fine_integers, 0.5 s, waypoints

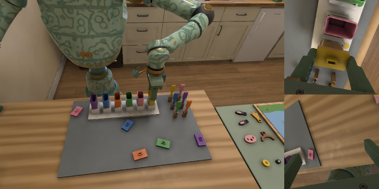R 426 -279 246, 30 37 -88, 0 -92 -39, 110. L 344 323 113, 0 -1 -100, -99 -12 0, 52. Base. Camera 850 251 626, -69 4 -72, 1 100 4
42617,-27858,24592,-27104,869,-4135,11000,34416,32262,11292,23472,-20767,178,5249,0,0,0

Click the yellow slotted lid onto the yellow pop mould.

42763,-27772,24559,-27170,855,-4058,11000,34319,32232,10845,23371,-20692,162,4249,0,-10,-8
